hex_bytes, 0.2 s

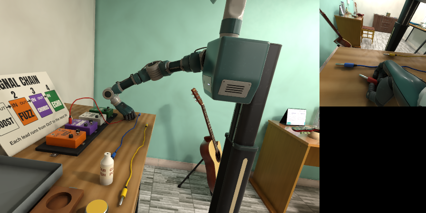R -156 404 1106, 17 90 39, 91 1 -42, 8, tips 18 31 105, 18 63 106, 6 44 74, -10 40 66, -21 39 60. Base. Camera 399, 3 26 97, 99 -12 0

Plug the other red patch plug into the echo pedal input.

800800800800800800F6980D83D7EC80F7D77F18017FF7DF8017FE7DA7FB8017E6800800800
